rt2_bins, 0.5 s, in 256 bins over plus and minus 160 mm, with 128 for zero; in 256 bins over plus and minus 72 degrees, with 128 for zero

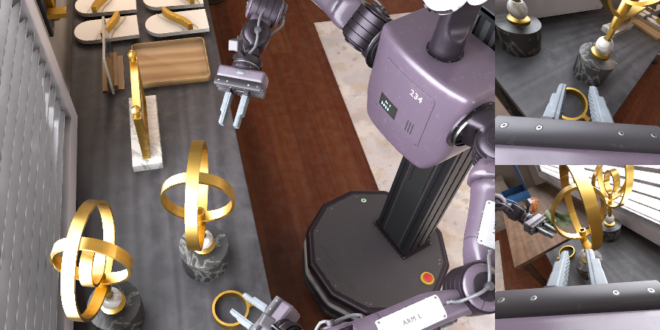R 523 -149 340, 66 63 -41, 66 -75 -10, 24. L 667 171 137, 23 -86 -46, -92 -35 19, 32. Camera 875 539 1223, -30 -51 -81, -87 49 1

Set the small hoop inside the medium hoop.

0 114 92 138 107 139 119 200 152 119 85 158 122 122 181
